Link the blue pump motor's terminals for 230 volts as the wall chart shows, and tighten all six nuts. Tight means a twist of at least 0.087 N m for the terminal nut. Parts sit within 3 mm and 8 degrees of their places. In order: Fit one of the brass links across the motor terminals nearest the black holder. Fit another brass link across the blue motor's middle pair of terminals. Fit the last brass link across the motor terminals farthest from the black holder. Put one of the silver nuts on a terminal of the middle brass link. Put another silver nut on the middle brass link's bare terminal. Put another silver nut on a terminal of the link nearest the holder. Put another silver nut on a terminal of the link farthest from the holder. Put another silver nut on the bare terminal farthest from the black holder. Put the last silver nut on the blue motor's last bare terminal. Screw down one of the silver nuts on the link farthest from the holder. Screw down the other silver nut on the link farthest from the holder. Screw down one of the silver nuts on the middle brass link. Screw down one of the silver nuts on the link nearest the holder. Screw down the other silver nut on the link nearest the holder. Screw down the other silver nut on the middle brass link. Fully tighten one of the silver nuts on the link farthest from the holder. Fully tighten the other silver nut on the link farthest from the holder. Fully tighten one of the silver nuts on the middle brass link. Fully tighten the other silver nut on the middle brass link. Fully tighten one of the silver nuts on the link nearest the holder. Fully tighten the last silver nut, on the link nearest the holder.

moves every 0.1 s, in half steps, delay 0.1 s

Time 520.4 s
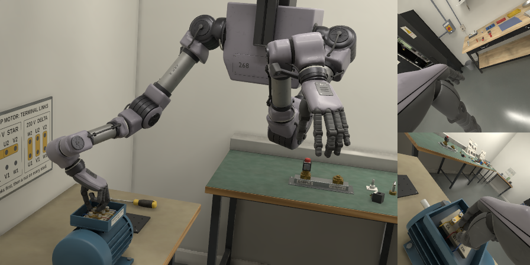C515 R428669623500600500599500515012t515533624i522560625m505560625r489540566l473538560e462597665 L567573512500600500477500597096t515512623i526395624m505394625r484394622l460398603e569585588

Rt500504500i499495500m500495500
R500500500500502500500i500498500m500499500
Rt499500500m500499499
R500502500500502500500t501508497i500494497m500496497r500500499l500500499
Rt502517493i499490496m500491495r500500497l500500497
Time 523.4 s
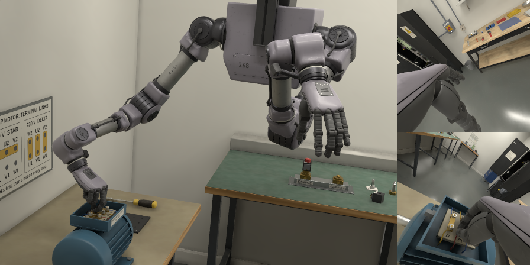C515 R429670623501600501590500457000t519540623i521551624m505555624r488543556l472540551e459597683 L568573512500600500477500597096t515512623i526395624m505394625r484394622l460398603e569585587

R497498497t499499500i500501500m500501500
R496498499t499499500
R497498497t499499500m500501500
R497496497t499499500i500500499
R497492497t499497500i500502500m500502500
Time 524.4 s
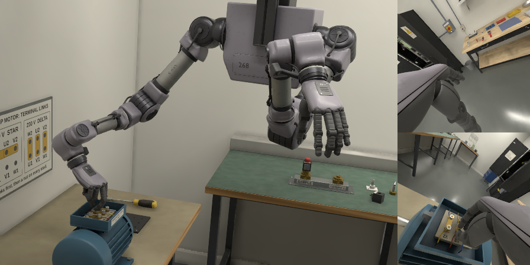C515 R429667622500600500590500457008t518535623i521556624m505560625r488543556l472540551e458596685 L567573512500600500477500597096t515512623i526395624m505394625r484394622l460398603e569585587

R512496468t498498501r500499505l500499505
R507500481i500502501r500499505l500499504
R503500492t499499500r500499505l500499504
Rr500499504
hold
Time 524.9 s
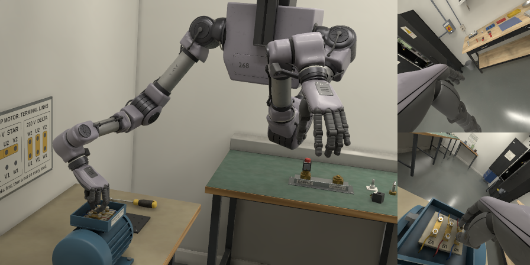C515 R431666616500600500590500457013t516533624i522561625m505561625r489541564l473538558e460598680 L567573512500600500477500597096t515512623i526395624m505394625r484394622l460398603e569585587

hold
R504500506500496500500
R509502512500488500500
R513502516500478500500
R517500519500468500500
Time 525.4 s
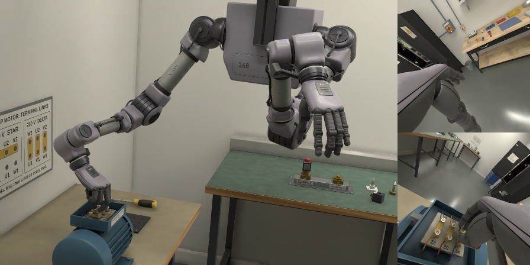C515 R432666618500600500593500463013t515532624i522561625m505561625r489540566l473538559e461598680 L567573512500600500477500597096t515512623i526395624m505394625r484394622l460398603e569585587

R517500519500462500500
R514502514500462500500
R507506505500462500500
R501510503500462500500
R500512500500472500500
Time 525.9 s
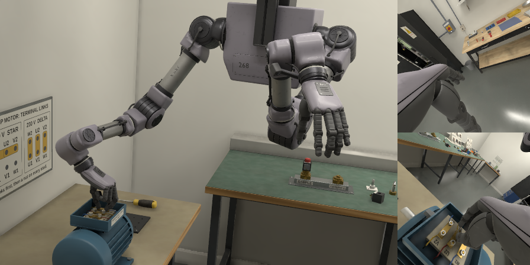C515 R435667621500600499600500497013t515532624i522561625m505561625r489540566l473538559e463600676 L567573512500600500477500597096t515512623i526395624m505394625r484394622l460398603e569585587

R500512500502480501500t500501500i500498500m500499500
R500510500502488501500t500504500i500495500m500496500
R500506500t500505500
Ri499494500m500496500
Rt500504500i500500499m500496500
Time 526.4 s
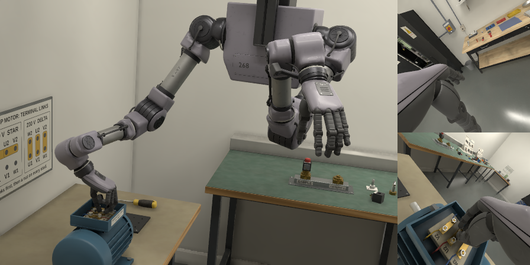C515 R435669621500600500599500510006t515536624i521557626m505557625r489540566l473538559e465600669 L567573512500600500477500597096t515512623i526395624m505394625r484394622l460398603e569585587

Rt500501500i500499499m500501500
R500502500500502500500t500507497i500495498m500498498r500500499
R500502500500506500500t501513495i499491498m500494497r500500497l500500497
R500500500500512500500
R500500500500520500500r500500497
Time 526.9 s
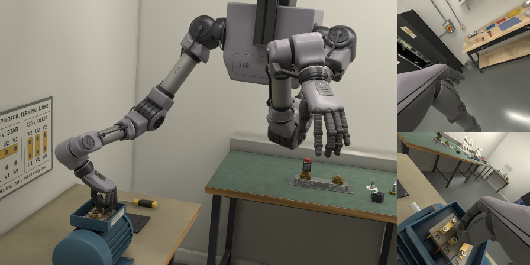C515 R435669621500600500600500507002t515539624i521555625m505556625r489540564l473538558e465600670 L567573512500600500477500597096t515512623i526395624m505394625r484394622l460398603e569585587

R500500500500528500500t502513496i499493497m500494497r500500497l500500498
R500500500500536500500i499492497l500500498
R500500500500540500500t502515495m500493497r500500497l500500498
R500500500500542500500r500501497l500501498
R500502500498542499500t502515494i499491496l500501498
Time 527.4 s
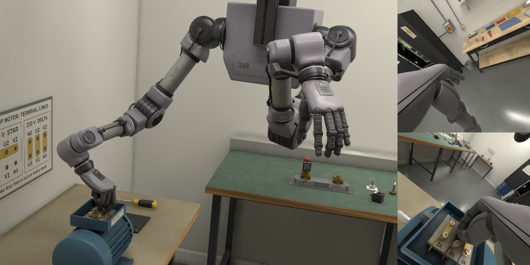C515 R436669621500600501597500477001t515539624i521555626m505556625r489540560l473538554e463600678 L568573512500600500477500597096t515512623i526395624m505394625r484394622l460398603e569585587

R500502500498542499500t502516494i499490496m500492496r500501497l500501498
R500500500500542500500t502517493i499489496m500491496r500501498l500501498
R501500498500542500500r500501498
R501502498498542499500r500501499l500501499
R501502498498542499500t503517493
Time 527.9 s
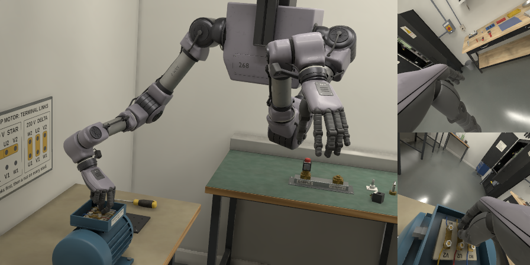C515 R436669621500600500581500441000t515539624i521554625m505555625r488542556l472539551e462599691 L567573512500600500477500597096t515512623i526395624m505394625r484394622l460398603e569585587

R501500498499542502500
R499502497499542502500
R499502497500542500500
R499502497500542500500
R498502499499542502500
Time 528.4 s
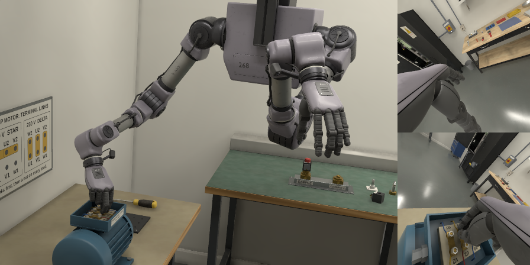C515 R436669622501600501551500414000t515540624i521552625m505556625r488543556l472540551e464597703 L568573512500600500477500597096t515512623i526395624m505394625r484394622l460398603e569585587

R496502499499542502500i500494497m500489494
R496504499499542502500t500512495i500499499
R496506499499542502500t501513495i500495498m500491495
R496506499499542502500
R494506500501542503500
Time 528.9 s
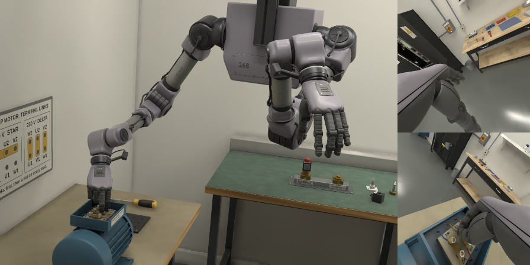C515 R437668621501600500514500401000t514544622i521549623m505556625r488543556l472540551e470597711 L568573512500600500477500597096t515512623i526395624m505394625r484394622l460398603e569585587

R494508500501542503500t503513495
R496508501502544501500
R497508503502542501500
R499508502502542501500
R499508504501542503500
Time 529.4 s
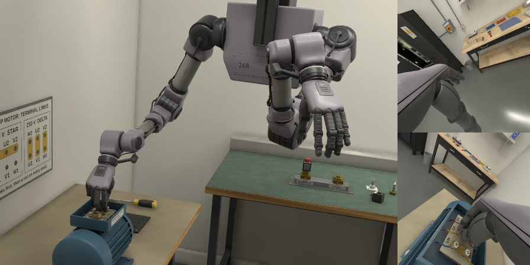C515 R436668621501600499475500403000t513544622i521550624m505553624r488543556l472540551e479601713 L568573512500600500477500597096t515512623i526395624m505394625r484394622l460398603e569585587

R499508504501544503500
R499508504502544501500
R499508502503542499500
R499508502502542501500
R499508502504538501500
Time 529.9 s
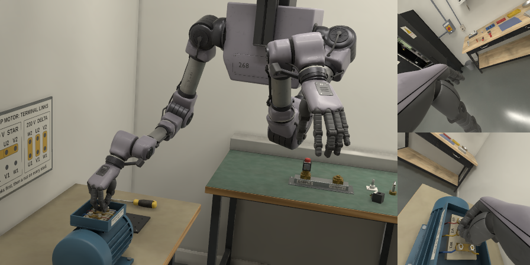C515 R436668620501600499440499420000t512544622i521550624m505553624r488543556l472540551e490606710 L567573512500600500477500597096t515512623i526395624m505394625r484394622l460398603e569585587

R499508502504532501500
R499508504502524501500
R501510504502516501500
R501510504502508501500
R501510504503504499500
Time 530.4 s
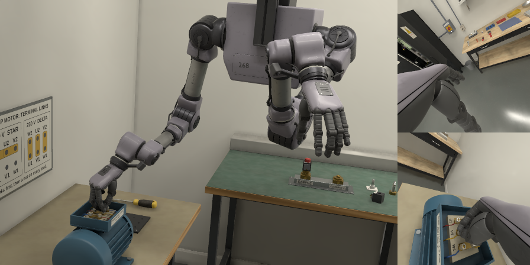C515 R436668620500600499423499436000t512543622i521550624m505553624r488543556l472540551e497609706 L567573512500600500477500597096t515512623i526395624m505394625r484394622l460398603e569585587

Rt505509496i500498498m500497498r500500502l500500501
R501510503t504499500i500505500m500502500r500499505l500499504
Rt503491502i501510501m500507501r500497509l501497506
Rt503489503i501511502l501498506
Rt503487503i501509502r500499505l500499505
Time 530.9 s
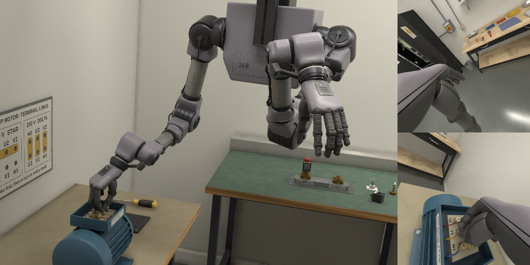C515 R436668620500600499422499437000t513542622i521556624m505557624r489540563l473538556e497609706 L567573512500600500477500597096t515512623i526395624m505394625r484394622l460398603e569585587

Rt503487503i500503501m500502501
R505510504t502487503
Rt501493501
R498496499t499502500
R500494500
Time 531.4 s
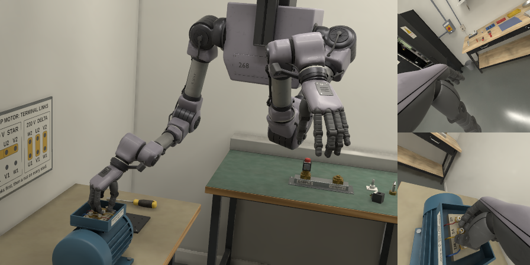C515 R436669621500600500422500437019t516528625i522561626m505561625r489540566l473538560e497609705 L567573512500600500477500597096t515512623i526395624m505394625r484394622l460398603e569585587

R500490500t499505499
R497488501
R487486502
R473488503
R465494502
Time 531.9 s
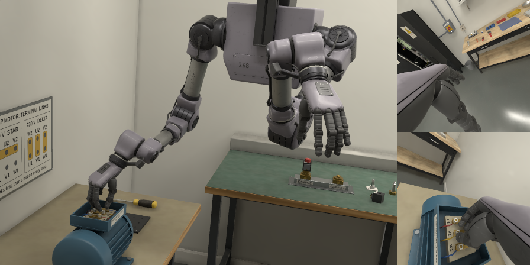C515 R434666621500600500422500437013t515533624i522561626m505561625r489540566l473538560e496609706 L568573512500600500477500597096t515512623i526395624m505394625r484394622l460398603e569585587

R465498502
R478498501
hold
hold
hold
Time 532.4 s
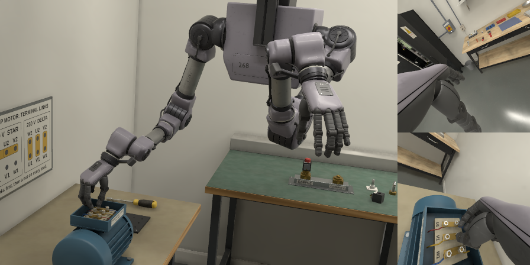C515 R429665621500600500422500437013t515533624i522561626m505561625r489540566l473538560e489607706 L568573512500600500477500597096t515512623i526395624m505394625r484394622l460398603e569585587

R508502501500504500500
R517502500500510500500
R527502497500516500500
R529500496500522500500
R527500497500526500500
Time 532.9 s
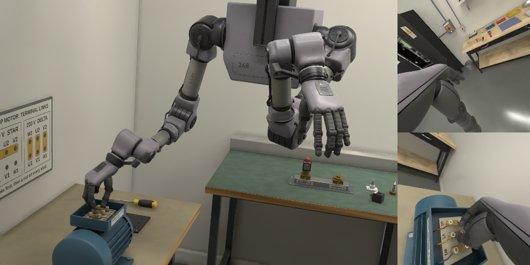C515 R433666621500600500417500444013t515533624i522561626m505561625r489540566l473538560e494609705 L567573512500600500477500597096t515512623i526395624m505394625r484394622l460398603e569585587

R520502497500526500500
R511508498502526501500
R503512499502526501500
R500512500500520500500
R499512502500514500500t500501500i500497500m500498500
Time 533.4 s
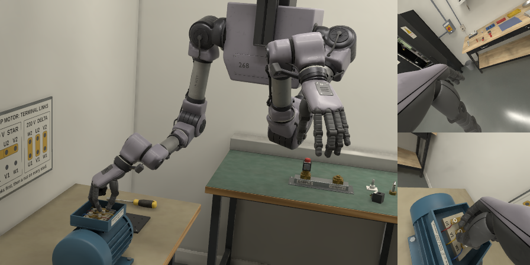C515 R436667620500600500406500466013t515533624i522561626m505561625r489540566l473538560e502611699 L568573512500600500477500597096t515512623i526395624m505394625r484394622l460398603e569585587

R500510500500508500500t500504500i499494500m500495500
R498506499i499493500m500495500
Rt500504500i499493499m500495500
R500502500i500498499m500495500
R500502500500502500500t500501500i500497499m500499500
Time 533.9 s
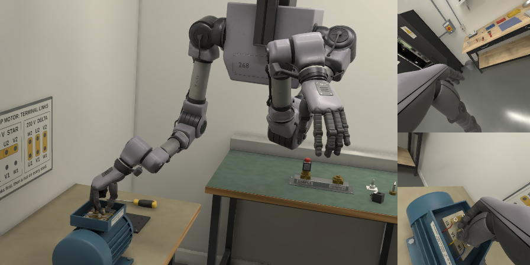C515 R436669620500600500404500471005t515536625i521556626m505555626r489540566l473538560e503612697 L567573512500600500477500597096t515512623i526395624m505394625r484394622l460398603e569585587

Rt501510497i499493498m500496498r500500499l500500499
R502502501500502500500t502518493i499489496m500494496r500500497l500500497
Rt502519493i499489496m500493496
R499500502500502500500i499489496m500492496r500500497
R499500502500504500500r500500497l500500498
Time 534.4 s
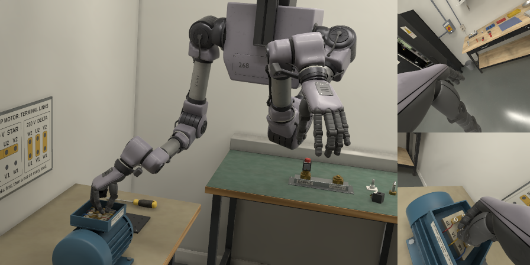C515 R436669620500600500404500472001t515538624i521554626m505554625r489540563l473538557e504612696 L568573512500600500477500597096t515512623i526395624m505394625r484394622l460398603e569585587

R499500502500508500500l500500498
R497502501500512500500r500500497l500500498
R497502503502514501500t503519493i499489496r500501497l500500498
R499502504502516501500t504522491i499488495m500491495l500501498
R498502506500520500500t505525490i499487495m500490495r500501498l500501498
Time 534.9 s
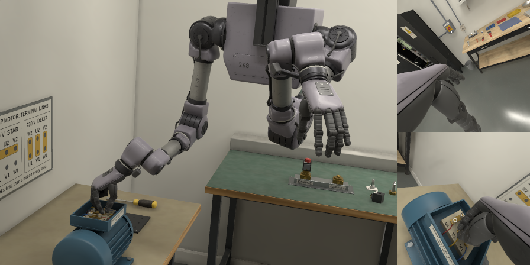C515 R436669620500600500402500482001t514537624i521553626m505553625r488541558l473538554e504612694 L568572512500600500477500597096t515512623i526395624m505394625r484394622l460398603e569585587

R498502506500520500500t505526489i499487494m500489494r500501498l500501498
R498502506502518501500l500501498
R498502506502518501500r500501499
R497502508502520501500
R497502508501520498500
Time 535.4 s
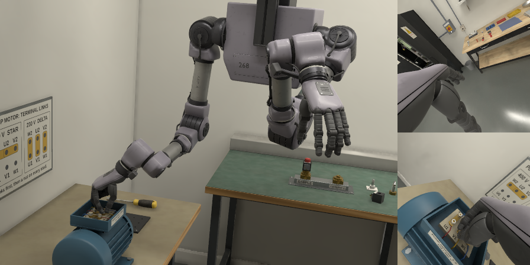C515 R436669620500600499400500499000t513537624i521552625m505553625r488542556l472539551e505613690 L568572512500600500477500597096t515512623i526395624m505394625r484394622l460398603e569585587

R498502506501520498500
R498502506502518501500
R500502506502518501500
R500502506502520501500t507526488i499488495l500501499
R499502508502520501500
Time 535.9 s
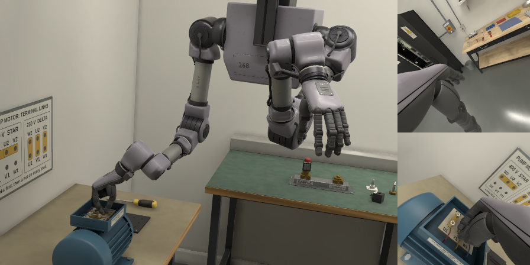C515 R436669620500600499401500516000t513537624i521552625m505553625r488542556l472539551e505613686 L568572512500600500477500597096t515512623i526395624m505394625r484394622l460398603e569585587

R499502508500520500500
R499502508501518498500
R499502508503518499500
R499504508502514501500
R499504508502510501500
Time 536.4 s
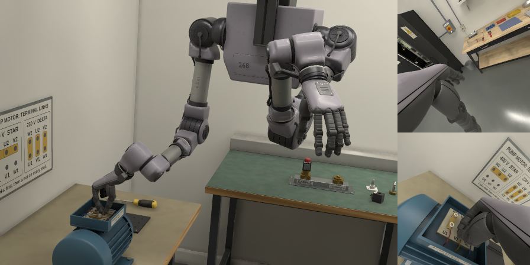C515 R436669620500600499405500532000t516539624i521552625m505554625r488542556l472540550e505613681 L568572512500600500477500597096t515512623i526395624m505394625r484394622l460398603e569585587

Rt501521491m500487493
Rt498517493i499490496m500489494
R502506505501502498500t497511496i500495498m500493496r500500502l500499502
R503504503t495499500i500504499m500501498r500498506l501497505
Rt495490502i501511501m500507500r500498508l500499505
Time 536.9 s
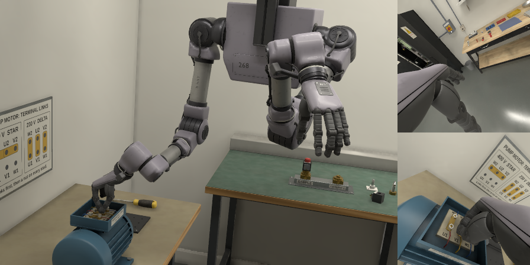C515 R435669620500600499407500536000t520544622i521552625m505554625r488542557l472540551e505613680 L567573512500600500477500597096t515512623i526395624m505394625r484394622l460398603e569585587

R503504503t494488502i501508500m500507500l501498506
R503500503t494486502m500507501r500499505l500499505
R501496503t495490502m500502501
R500490500t498497501
R499486502t501502500m500499500
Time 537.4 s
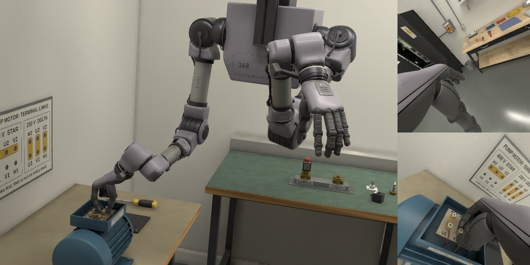C515 R436668621500600500407500536017t514529625i522561625m505562625r489540566l473537559e505613680 L567573512500600500477500597096t515512623i526395624m505394625r484394622l460398603e569585587

R493488512
R487490525
R485494531
R487496529
R491498518
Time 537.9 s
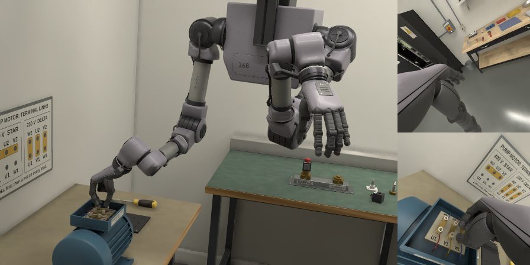C515 R433666626500600500407500536014t515532624i522561625m505561625r489540566l473537559e503613684 L568573512500600500477500597096t515512623i526395624m505394625r484394622l460398603e569585587

hold
hold
R496500505500494500500
R492500510502486501500
R491502512502476501500
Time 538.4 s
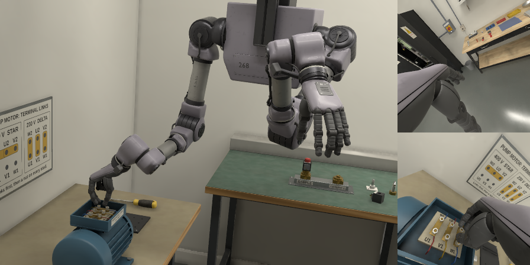C515 R432666628500600500405500533014t515532624i522561625m505561625r489540566l473537559e501613688 L568573512500600500477500597096t515512623i526395624m505394625r484394622l460398603e569585587

R492502510500464500500
R495500509498446499500
R500500506498430499500
R501500503500416500500
R501500503500402500500
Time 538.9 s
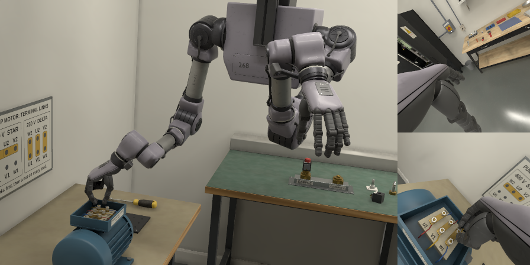C515 R431666630500600500401500485014t515532624i522561625m505561625r489540566l473537559e499610701 L568573512500600500477500597096t515512623i526395624m505394625r484394622l460398603e569585587

R499500504498396499500
R499500504498394499500
R497498501498396499500
R497498501498398499500
R496498501499402497500
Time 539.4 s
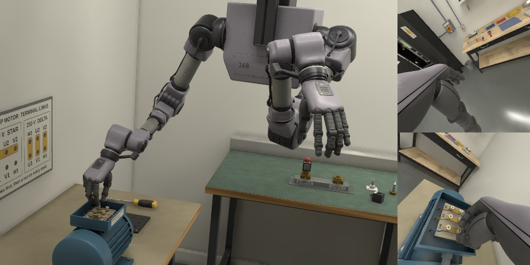C515 R431666631499600501457501410014t515532624i522561625m505561625r489540566l473537559e481598721 L568573512500600500477500597096t515512623i526395624m505394625r484394622l460398603e569585587

R498500499501404498500
R497498497499410497500
R499498497499416497500
R501502498499432497500
R503506499499450497500
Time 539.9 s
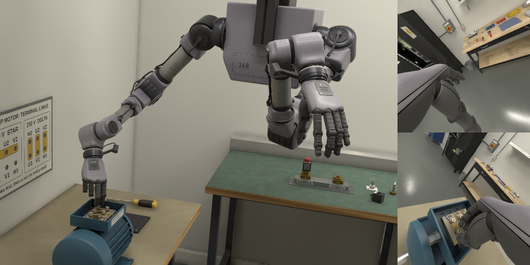C515 R430666631499600500537501407014t515532624i522561625m505561625r489540566l473537559e460588717 L567573512500600500477500597096t515512623i526395624m505394625r484394622l460398603e569585587

R501510498501466498500
R500512500501478498500
R501510498501488498500t500504500i500496500m500496500
R500508500500494500500t500505500i500495500m500495500
Ri500495500m500495500
